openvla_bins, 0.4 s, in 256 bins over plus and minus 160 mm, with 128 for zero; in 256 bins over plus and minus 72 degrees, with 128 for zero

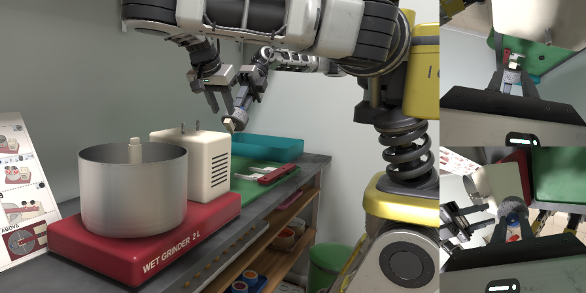R 57 -108 966, -38 80 -46, 35 58 73, 26. L 8 -98 883, 29 70 66, -85 -13 50, 36. Base. Camera 348, 3 -98 -20

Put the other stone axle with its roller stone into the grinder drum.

128 128 128 128 128 128 0 134 142 141 129 126 128 83 128 128 128
